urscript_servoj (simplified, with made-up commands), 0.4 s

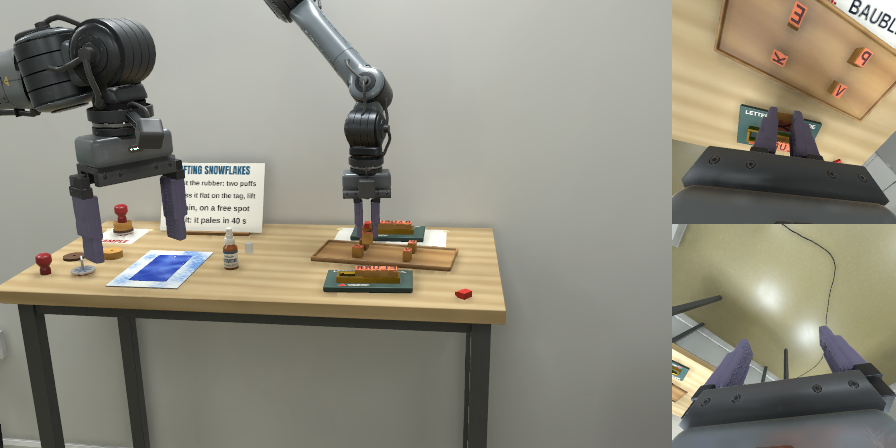R joints 9 -8 -16 92 -18 -103 -154, 459 -66 267, 1 1 -100, 16 -99 -1, 94. L joints -41 46 6 87 -45 -29 19, 139 517 86, 0 0 -100, 60 80 0, 21. Torso joints 786. Base. Camera 1224 -326 507, -78 55 -28, 58 81 -3
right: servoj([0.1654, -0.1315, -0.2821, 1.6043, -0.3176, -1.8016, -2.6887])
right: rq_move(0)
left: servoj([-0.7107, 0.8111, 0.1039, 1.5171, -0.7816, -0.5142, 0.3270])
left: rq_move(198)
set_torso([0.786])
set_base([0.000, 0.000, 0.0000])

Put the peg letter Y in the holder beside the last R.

right: servoj([0.1654, -0.1314, -0.2821, 1.6032, -0.3176, -1.8000, -2.6887])
left: servoj([-0.6423, 0.5741, 0.2569, 1.5676, -0.8849, -0.7373, 0.8694])
left: rq_move(255)
set_base([0.000, 0.000, 0.0002])
